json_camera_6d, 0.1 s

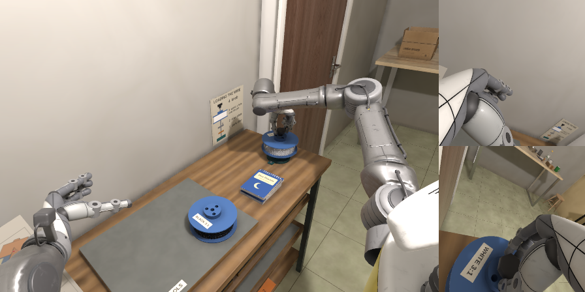R 269 -70 1195, 3 84 54, 93 -22 29, 36, tips 14 23 134, 26 75 135, 7 76 135, -12 46 60. L -233 90 554, 53 -24 81, 84 26 -47, 104, tips 9 10 133, 25 -112 135, 7 -113 135, -11 -113 131. Base. Camera 1599, -4 -84 -54
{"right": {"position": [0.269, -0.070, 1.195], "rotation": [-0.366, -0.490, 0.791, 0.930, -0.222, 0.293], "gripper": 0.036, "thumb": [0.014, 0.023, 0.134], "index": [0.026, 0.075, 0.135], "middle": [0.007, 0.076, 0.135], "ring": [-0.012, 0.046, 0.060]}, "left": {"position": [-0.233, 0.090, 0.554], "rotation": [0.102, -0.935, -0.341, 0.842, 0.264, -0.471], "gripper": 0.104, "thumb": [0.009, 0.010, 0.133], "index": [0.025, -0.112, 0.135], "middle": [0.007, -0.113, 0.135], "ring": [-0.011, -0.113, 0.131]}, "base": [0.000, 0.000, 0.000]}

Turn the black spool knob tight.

{"right": {"position": [0.270, -0.069, 1.194], "rotation": [0.085, -0.540, 0.837, 0.996, 0.012, -0.094], "gripper": 0.021, "thumb": [0.015, 0.044, 0.129], "index": [0.024, 0.064, 0.133], "middle": [0.007, 0.066, 0.132], "ring": [-0.012, 0.046, 0.060]}, "left": {"position": [-0.232, 0.090, 0.554], "rotation": [0.102, -0.934, -0.343, 0.841, 0.265, -0.471], "gripper": 0.104, "thumb": [0.009, 0.010, 0.133], "index": [0.025, -0.112, 0.135], "middle": [0.007, -0.113, 0.135], "ring": [-0.011, -0.113, 0.131]}, "base": [0.000, 0.000, 0.000]}
